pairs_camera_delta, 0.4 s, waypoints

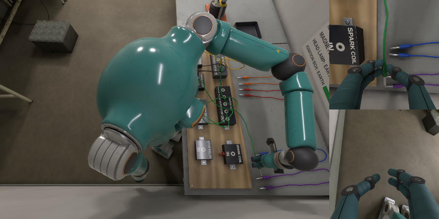R -275 391 1173, -50 -9 86, 6 -100 -7, 17, tips 0 -18 145, 12 16 146, -12 16 146. L 406 230 680, 2 37 93, 100 0 -2, 5, tips 0 13 145, 12 -9 146, -12 -10 146. Base. Camera 1580, -5 -36 -93

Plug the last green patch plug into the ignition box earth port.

R: position x=+0 y=-1 z=+0 rotation rx=-0.2 ry=-0.3 rz=-0.5 grip=+1 thumb thumb_x=+0 thumb_y=+0 thumb_z=+0 index index_x=+0 index_y=+0 index_z=+1 middle middle_x=+0 middle_y=+0 middle_z=+1 | L: position x=-16 y=-61 z=-38 rotation rx=-0.5 ry=-20.6 rz=-9.8 grip=-5 thumb thumb_x=+0 thumb_y=-14 thumb_z=-6 index index_x=+0 index_y=+11 index_z=-5 middle middle_x=+0 middle_y=+10 middle_z=-4 | base forward=+0 left=+0 turn_left=+0.0
